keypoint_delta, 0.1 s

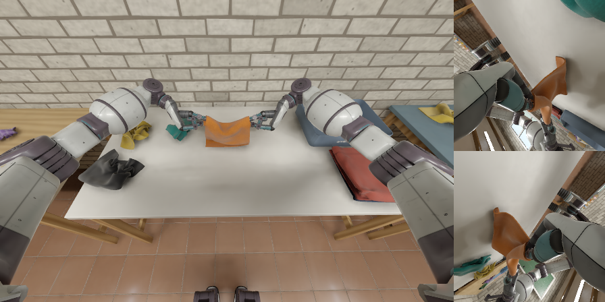R 112 508 571, -99 13 7, 2 54 -84, 0, tips 20 50 154, 26 67 155, 9 56 80. L -110 507 570, 99 13 7, 1 -54 84, 0, tips 16 -46 154, 26 -63 155, 9 -55 81. Base. Head 0 52. Camera 1482, 0 79 62, 100 0 0

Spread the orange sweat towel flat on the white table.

R498523483501515502502514502t502510498i501491497m500500501 L501522484498516502497515501t506489497i500507498m500500500 B500500500 E500500
